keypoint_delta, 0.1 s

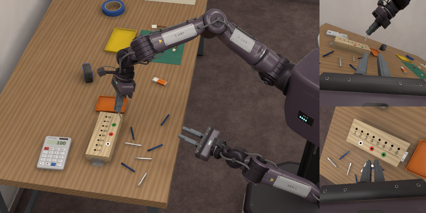R -173 1367 1304, -23 93 -29, -35 20 91, 6. L 67 1387 1195, -86 -4 50, 48 -33 81, 21. Camera 1511, -1 72 69, 100 1 0

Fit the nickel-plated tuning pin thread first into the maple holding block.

R497513495471502527476494518 L500500500499501500499500500
